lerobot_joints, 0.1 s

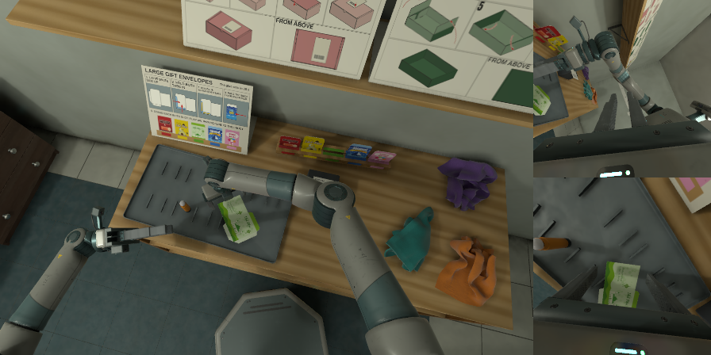R joints 66 -1 -88 67 -112 82 50, 615 101 67, 0 0 -100, 32 -95 0, 114. L joints 19 63 -40 96 -12 71 151, 473 260 305, -1 -98 19, -17 18 97, 24. Torso joints 820. Base. Camera 283 6 1131, 35 -5 -93, -12 -99 1
{"right_j1.pos": 66.3, "right_j2.pos": -0.5, "right_j3.pos": -88.3, "right_j4.pos": 66.9, "right_j5.pos": -112.5, "right_j6.pos": 82.2, "right_j7.pos": 50.0, "right_grip.pos": 89, "left_j1.pos": 18.6, "left_j2.pos": 62.6, "left_j3.pos": -39.5, "left_j4.pos": 95.9, "left_j5.pos": -12.0, "left_j6.pos": 71.0, "left_j7.pos": 150.9, "left_grip.pos": 19, "t1.pos": 820.1, "forward.pos": 0.0, "left.pos": 0.0, "turn_left.pos": 0.0}

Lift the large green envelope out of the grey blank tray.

{"right_j1.pos": 66.3, "right_j2.pos": -0.8, "right_j3.pos": -88.4, "right_j4.pos": 66.7, "right_j5.pos": -112.6, "right_j6.pos": 82.3, "right_j7.pos": 50.0, "right_grip.pos": 89, "left_j1.pos": 18.6, "left_j2.pos": 62.6, "left_j3.pos": -39.5, "left_j4.pos": 95.8, "left_j5.pos": -12.0, "left_j6.pos": 71.1, "left_j7.pos": 150.9, "left_grip.pos": 19, "t1.pos": 820.1, "forward.pos": 0.0, "left.pos": 0.0, "turn_left.pos": 0.0}
